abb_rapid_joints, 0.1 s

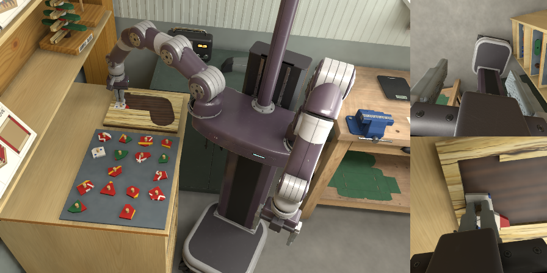R joints 102 65 14 64 0 37 52, -40 -680 38, 0 0 -100, -45 89 0, 11. L joints 3 13 21 112 0 35 -3, 394 207 236, 0 0 -100, 0 -100 0, 94. Torso joints 869. Base. Camera 950 193 1127, -64 -27 -72, -45 89 7
T_ROB_R: MoveAbsJ [101.5,65.0,13.6,63.9,-0.2,37.0,51.7], vmax, fine, tool0;
T_ROB_R: g_MoveTo 10.6;
T_ROB_L: MoveAbsJ [3.4,12.7,20.6,111.8,0.1,35.0,-3.4], vmax, fine, tool0;
T_ROB_L: g_MoveTo 94.0;
Set_torso [868.9];
Set_base [0.0,0.0,0.0];

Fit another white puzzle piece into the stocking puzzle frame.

T_ROB_R: MoveAbsJ [101.7,65.7,13.2,63.1,0.4,37.9,51.1], vmax, fine, tool0;
T_ROB_R: g_MoveTo 24.6;
T_ROB_L: MoveAbsJ [3.3,12.7,20.6,111.8,0.0,35.0,-3.3], vmax, fine, tool0;
Set_base [-0.1,-0.1,0.0];
